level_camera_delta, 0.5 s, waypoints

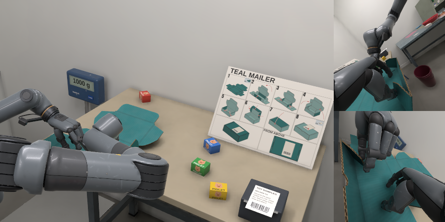R -187 782 1063, 0 100 0, -17 0 99, 24, tips 17 18 124, 26 73 125, 6 44 74, -13 41 66. L -291 741 1056, 34 92 -18, -83 39 39, 23, tips 16 -19 124, 26 -74 125, 6 -44 75, -13 -40 67. Base. Camera 801, 2 48 88, 100 -5 0

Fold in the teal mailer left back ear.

R501518498499500500501t500504499i501509501m500500500r500500500 L464470547495498491501t500501500i500500500m500500500r500500500 B500500500
